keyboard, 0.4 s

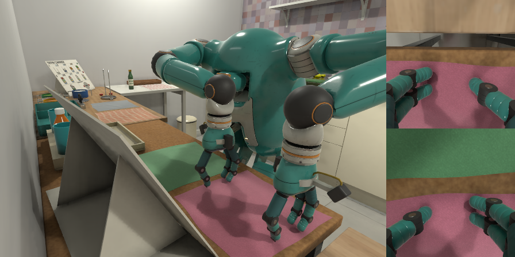R 67 317 530, 1 100 0, 85 -1 53, 45, tips 0 -32 145, 12 31 146, -12 31 147. L 183 317 353, 0 100 1, -85 1 -53, 45, tips 0 31 145, 12 -30 147, -12 -30 147. Base. Camera 1138, 0 32 95, 100 -1 0

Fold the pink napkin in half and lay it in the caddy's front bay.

R> f5 L> f5
